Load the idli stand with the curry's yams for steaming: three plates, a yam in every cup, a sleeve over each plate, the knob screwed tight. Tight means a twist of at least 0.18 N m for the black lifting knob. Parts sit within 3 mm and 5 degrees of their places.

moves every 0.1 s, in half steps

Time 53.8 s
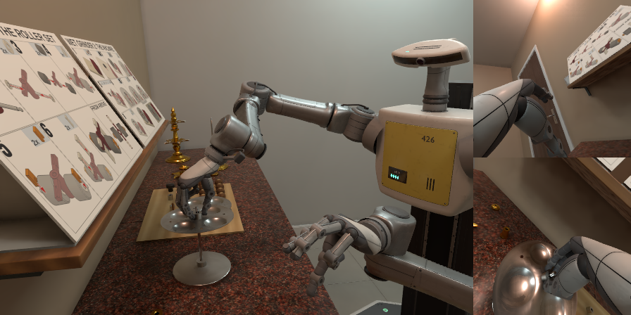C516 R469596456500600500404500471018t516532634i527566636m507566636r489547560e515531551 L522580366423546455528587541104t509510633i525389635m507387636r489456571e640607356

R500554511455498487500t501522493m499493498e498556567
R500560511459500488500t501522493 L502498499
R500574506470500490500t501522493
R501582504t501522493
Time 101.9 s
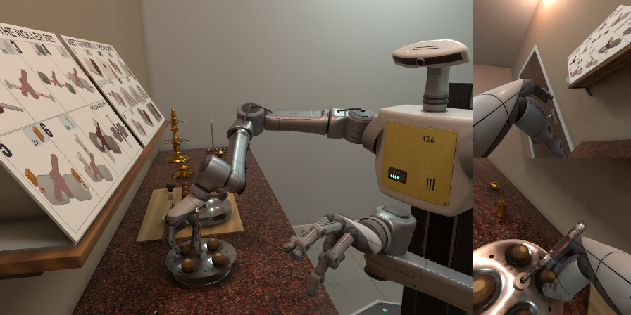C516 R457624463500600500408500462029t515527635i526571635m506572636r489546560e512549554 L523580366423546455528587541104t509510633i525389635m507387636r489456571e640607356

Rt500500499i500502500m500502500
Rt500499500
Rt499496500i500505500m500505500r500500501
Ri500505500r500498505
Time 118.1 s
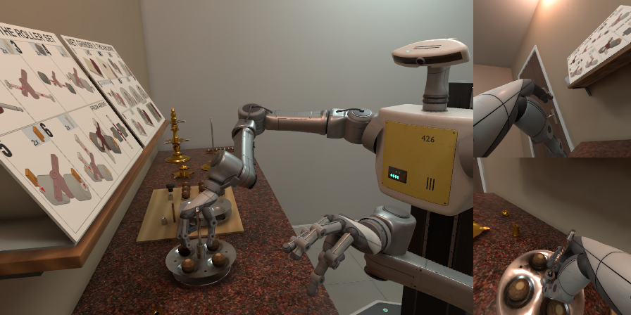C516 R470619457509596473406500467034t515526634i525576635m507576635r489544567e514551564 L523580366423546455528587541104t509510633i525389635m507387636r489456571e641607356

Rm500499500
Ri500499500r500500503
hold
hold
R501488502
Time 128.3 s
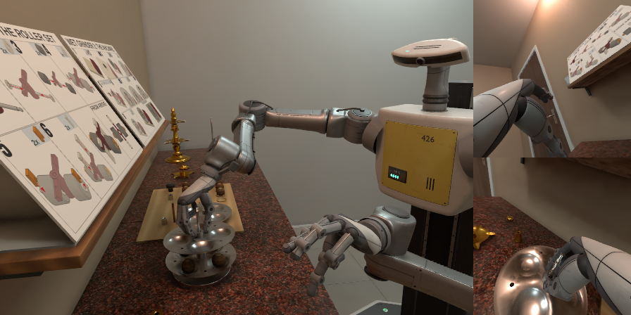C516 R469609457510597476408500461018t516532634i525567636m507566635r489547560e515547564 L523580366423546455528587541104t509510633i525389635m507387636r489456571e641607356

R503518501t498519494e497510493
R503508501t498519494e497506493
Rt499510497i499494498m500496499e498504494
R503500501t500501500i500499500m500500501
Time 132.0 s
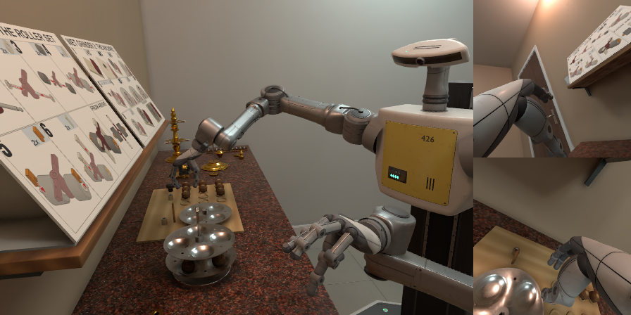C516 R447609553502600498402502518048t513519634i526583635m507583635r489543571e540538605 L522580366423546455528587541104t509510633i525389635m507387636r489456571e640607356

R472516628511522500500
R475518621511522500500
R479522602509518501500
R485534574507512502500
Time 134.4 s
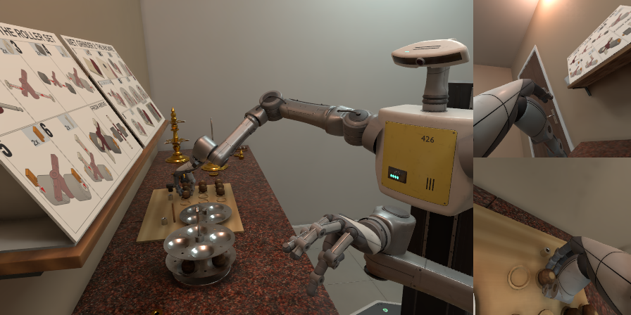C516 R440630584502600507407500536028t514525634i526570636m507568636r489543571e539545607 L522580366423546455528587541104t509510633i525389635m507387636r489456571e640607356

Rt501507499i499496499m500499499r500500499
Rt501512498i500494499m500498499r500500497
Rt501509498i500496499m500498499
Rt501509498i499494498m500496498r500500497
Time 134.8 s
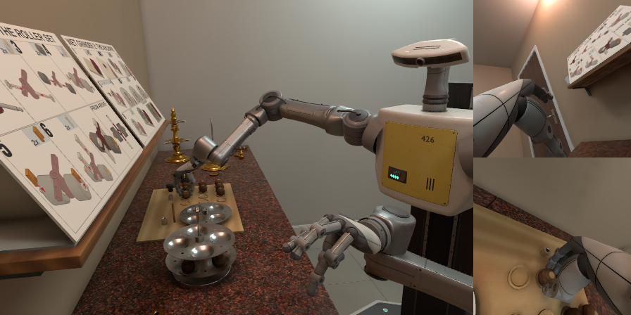C516 R441630584502600507407500536026t515527634i526570636m507569635r489543568e539545607 L523580366423546455528587541104t509510633i525389635m507387636r489456571e640607356

Rt500509498r500500497
Rt500509499r500500497
R503496497t501510498r500500497
Rt501510498m500497499r500501497
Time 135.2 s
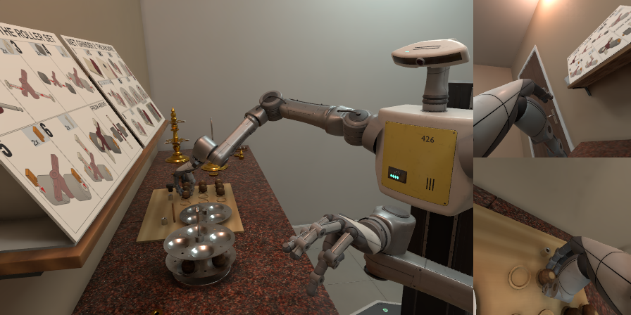C516 R441630584502600507407500536026t515527634i525569635m507568635r489543565e539545606 L522580366423546455528587541104t509510633i525389635m507387636r489456571e640607356

Rt501510498r500501497
Rt501510498m500496499r500501497
Rt501511498r500501498
R502496499t501511498
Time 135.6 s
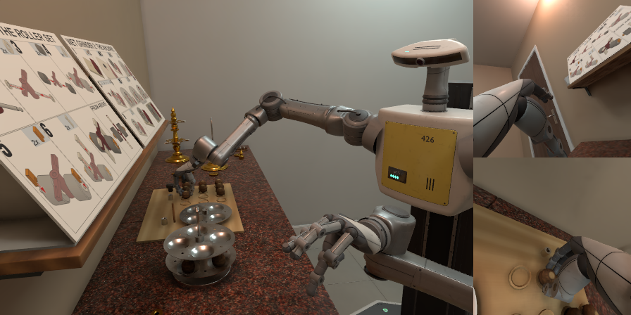C516 R441630584502600507407500536026t515527634i526569635m507569635r489545561e539545606 L522580366423546455528587541104t509510633i525389635m507387636r489456571e640607356

R502484499t500511498r500502499e495490493
R503470497t500511498
R506446487498498501500t500511497
R510430470500494500500t500512497i499493498
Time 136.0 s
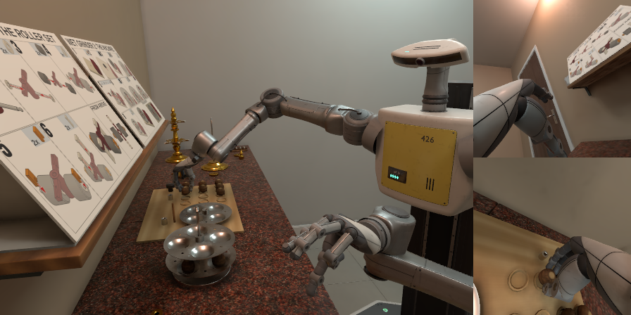C516 R441623582502600506406500535025t515528634i526570635m507569635r489547560e540542607 L522580366423546455528587541104t509510633i525389635m507387636r489456571e640607356

R515422439500488500500t500512497
R522428406500482500500t500512497m500495498
R527430385499478498500t500512497
R530430377499476498500t500512497
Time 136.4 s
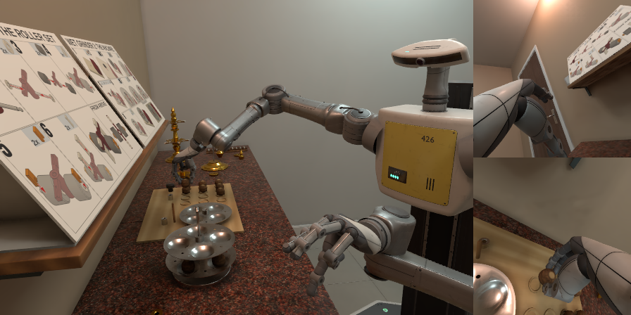C516 R444610566501600507403500525025t515528634i526569635m507569635r489547560e541538606 L523580366423546455528587541104t509510633i525389635m507387636r489456571e640607356

R532430375500474500500t500512497
R531430373500474500500t500512497e475482467
R532434370499474498500t500512497e470482460
R531438368499474498500t500512497e464482451
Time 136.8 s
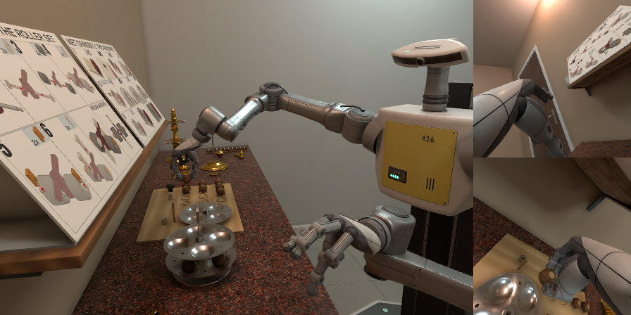C516 R451595537500600507400500504025t515528634i526569635m507569635r489547560e537534601 L522580366423546455528587541104t509510633i525389635m507387636r489456571e640607356

R533444368500474500500t500512497
R533446366500474500500t500512497
R533452368500474500500t500512497
R534458365499474498500t500512497
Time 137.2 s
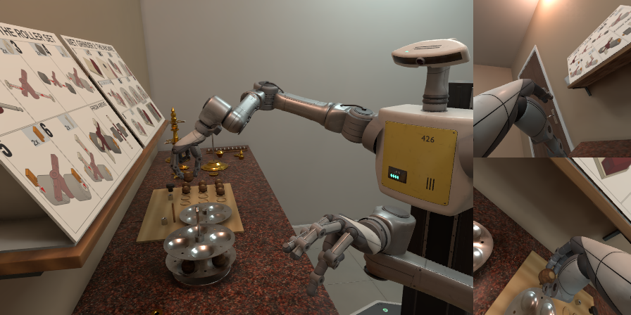C516 R457585510499600507401500486025t515528634i526569635m507569635r489547560e529532590 L522580366423546455528587541104t509510633i525389635m507387636r489456571e640607356

R536464362499472498500t500512497e459488419
R535468361498472501500t500512497e461486414
R535470361498472501500t500512497e463490409
R535476361498472501500t500512497e465494402
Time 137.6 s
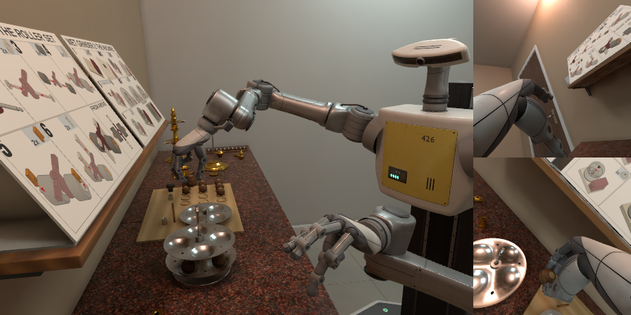C516 R464579481498600507406500467025t515528634i526569635m507569635r489547560e522529573 L523580366423546455528587541104t509510633i525389635m507387636r489456571e640607356

R535482361500472500500t500512497e469496396
R533486361498472501500t500512497e473500395
R531492368498474501500t500512497e478506397
R530500382498476501500t500512497e484510408
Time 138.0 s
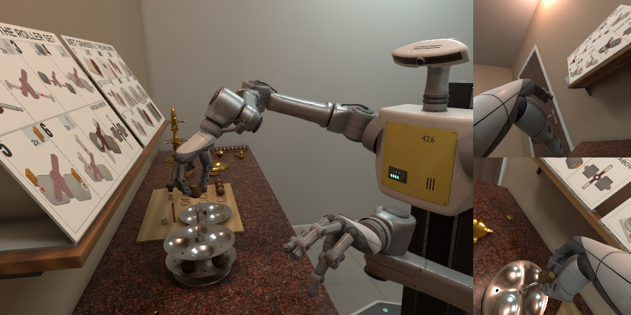C516 R470577453497600507414501449025t515528634i526569635m507569635r489547560e516529553 L523580365423546455528587541104t509510633i525389635m507387636r489456571e640607356

R524524410498482501500t500512497e487520426
R517550438498488501500t500512497e489530449
R508580471498494501500t500512497
R503596490t500512497
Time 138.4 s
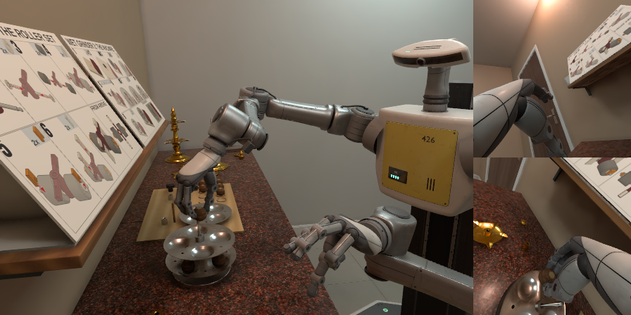C516 R473589441496600506418500443025t515528634i526569635m507569635r489547560e514534541 L523580365423546455528587542104t509510633i525389635m507387636r489456571e640607356

R501600502t500512497
R501590504t500512497
R503566503t500512497
R501542504t500512497e497522497
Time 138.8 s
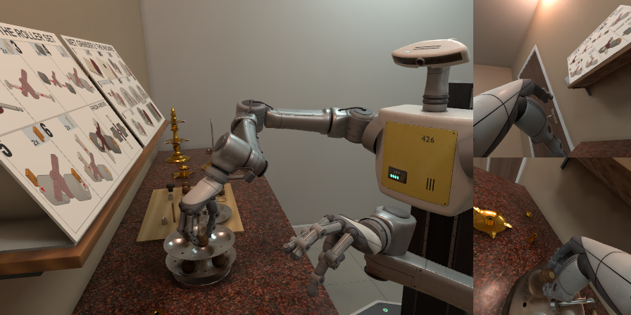C516 R472605441496600506418500443025t515528634i526569635m507569635r489547560e512544541 L523580365423546455528587541104t509510633i525389635m507387636r489456571e640607356

R501518502t500512497
Rt500512497
R503498501t500512498i500494499
Rt500512498
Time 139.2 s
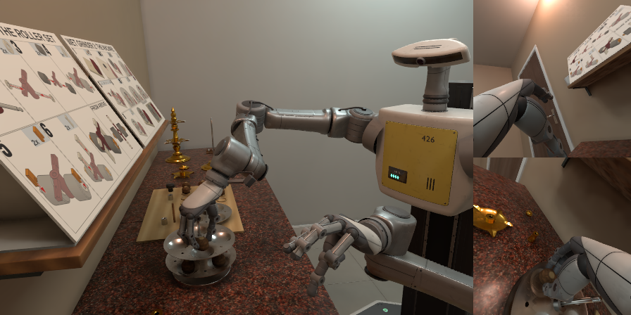C516 R473607441496600506418500443025t515528634i526570636m507569635r489547560e512545541 L523580365423546455528587541104t509510633i525389635m507387636r489456571e641607356

Rt500512497m499495498
Rt500512497
Rt500512497
R501498504t500512497
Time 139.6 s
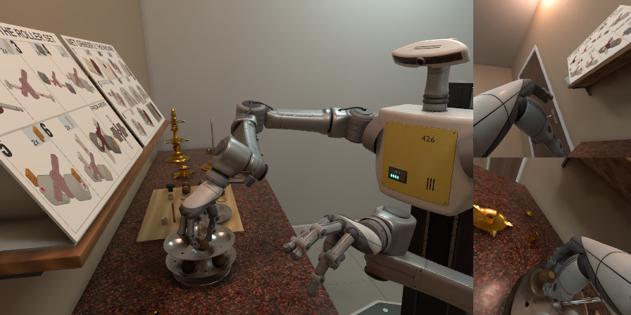C516 R473607441496600506418500443025t515528634i527570636m506569635r489547560e512545541 L523580365423546455528587541104t509510633i525389635m507387636r489456571e641607356

Rt500512497
Rt500512497
Rt500512497
Rt500511497
R501502502t500511497
R501510504t500512497
R501516504t500512497
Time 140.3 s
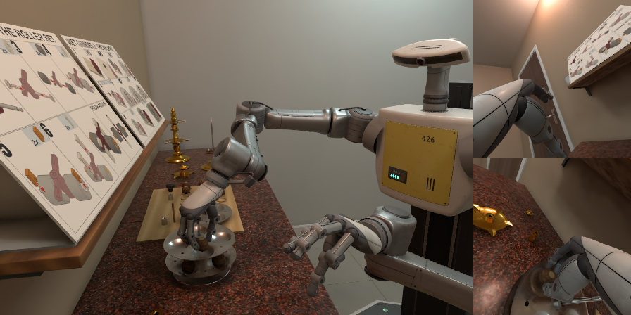C516 R472608442496600506418500443025t515528634i527570636m506569635r489547560e512546542 L523580365423546455528587541104t509510633i525389635m507387636r489456571e641607356

R501518504t500512497
R503512501t500512497
R503506501t500512497i498493498
R503502501t500506499i499497499m500498499
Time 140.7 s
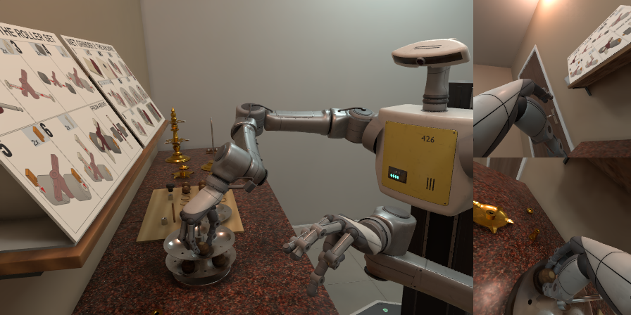C516 R472611442496600506418500443025t515528634i526570636m506569635r489547560e511547542 L523580365423546455528587541104t509510633i525389635m507387636r489456571e641607356

Rt500500501i501500500m500499500
Rt500499500i501500500m500501500
Ri500501500
Rt500500499m500501500
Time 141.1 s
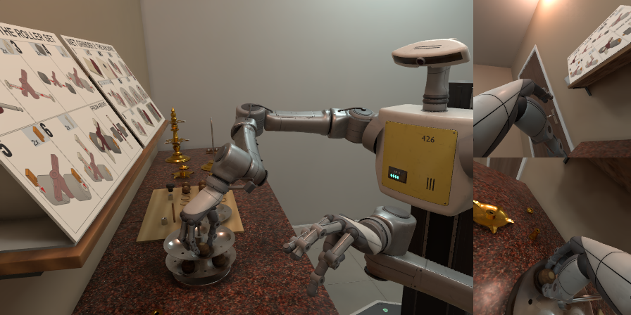C516 R472611442496600506418500443028t515526634i527571636m506570635r489547560e511548542 L523580365423546455528587541104t509510633i525389635m507387636r489456571e641607356

Rt500499500i500502500m500502500
Rt499495500i500505500m500505500
Rt499495500i500508500m500507500r500498505
Rt500497500i499506500m500506500r500497507
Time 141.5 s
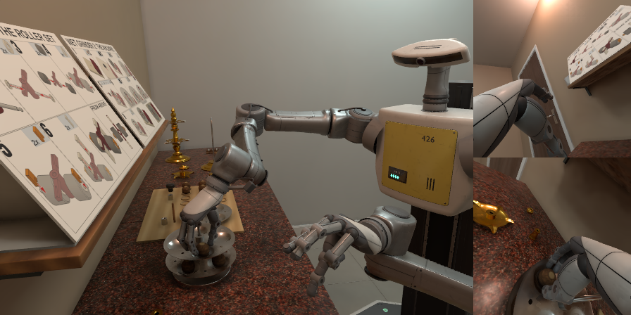C516 R472611442496600506418500443037t514522634i527576636m506575635r489546561e511548542 L523580365423546455528587541104t509510633i525389635m507387636r489456571e641607356

Rt500501500r500497507
Ri499500499r500499506
hold
hold
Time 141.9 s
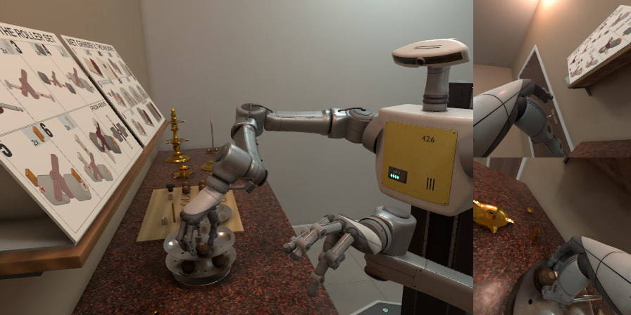C516 R472611442496600506418500443039t514523634i526578635m506578635r489543570e511548542 L523580365423546455528587541104t509510633i525389635m507387636r489456571e641607356

Rr500500501
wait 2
R501486502
R501470502
R503444501
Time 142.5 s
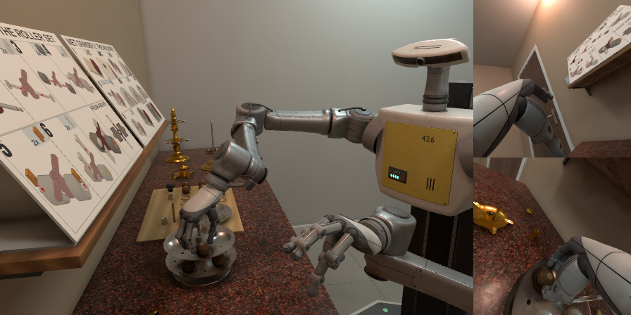C516 R472609442496600506418500443039t514523634i525578635m506578635r489543571e512546542 L523580365423546455528587541104t509510633i525389635m507387636r489456571e641607356

R503422501
R501398502e509444496
R501388508t500498500i500502500m500502500e512436498
R504398526500504500500t499496500i500504500m500505500
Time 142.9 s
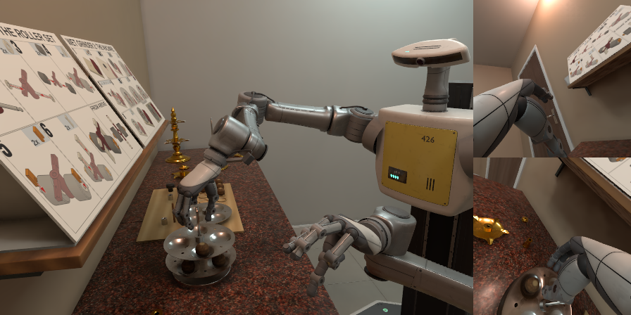C516 R472591442496600505418500443039t514523634i525579635m506578635r489543571e513536543 L523580365423546455528587541104t509510633i525389635m507387636r489456571e641607356

R504424550500510500500
R504456584500516500500
R504480612499520498500
R505494631499524498500
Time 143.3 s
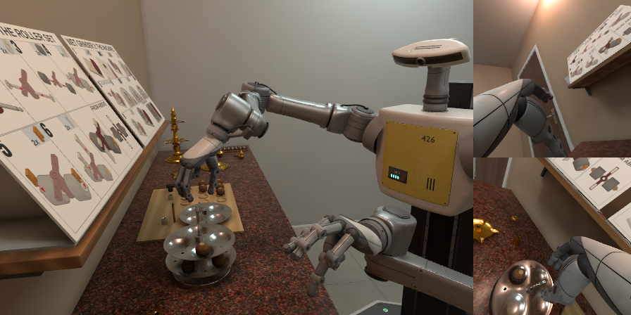C516 R473580457496600505413499451047t513520634i526582635m506583635r489543571e516530556 L523580365423546455528587541104t509510633i525389635m507387636r489456571e641607356

R504498640497526499500e531494610
R504502642499526498500e538492605
R506506641499526498500e543496603
R506512641500528500500e548502599
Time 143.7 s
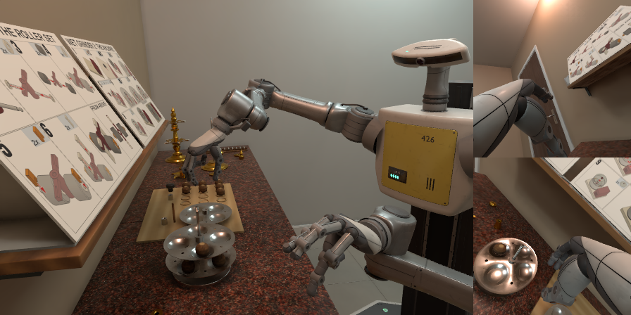C516 R474580485498600504405499468047t513519634i526582635m506583635r489543571e524529579 L523580366423546455528587541104t509510633i525389635m507387636r489456571e641607356

R504518642500528500500
R506522641499526498500
R506524639499526498500
R506530639499526498500
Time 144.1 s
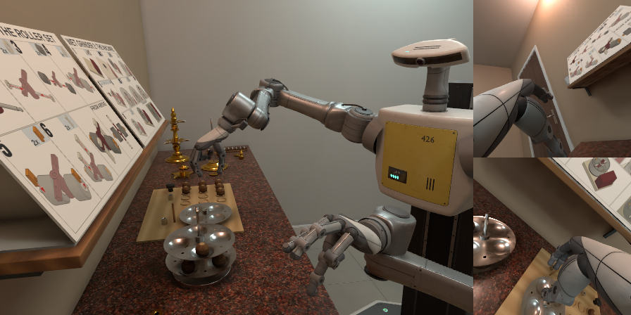C516 R475584514498600503401499486047t513519634i526582635m506583635r489543571e537530599 L523580366423546455528587541104t509510633i525389635m507387636r489456571e640607356

R507534636499526498500
R506538635500526500500
R507542632500526500500
R507548630500524500500
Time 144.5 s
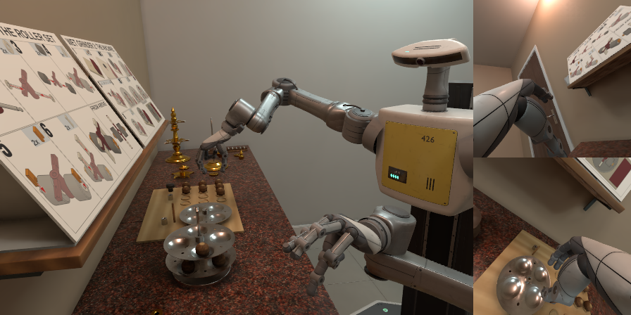C516 R476593542499600502400499505047t513519634i526582635m506583635r489543571e553531614 L523580366423546455528587541104t509510633i525389635m507387636r489456571e640607356

R506552628499524498500
R506554628498524501500
R507554626498524501500
R506554622500524500500
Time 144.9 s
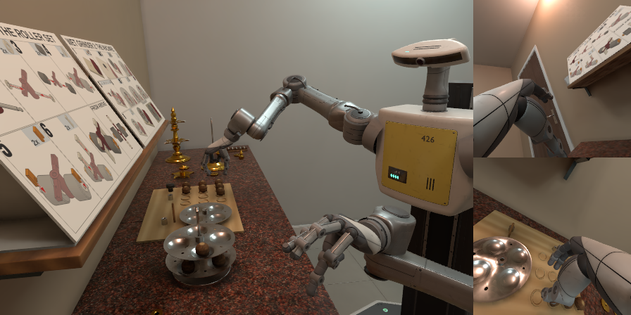C516 R477604568500600500402500521047t513519634i526582635m506583635r489543571e566529622 L522580366423546455528587541104t509510633i525389635m507387636r489456571e640607356

R505554614500522500500
R506558590500516500500
R506560562500512500500
R503548531
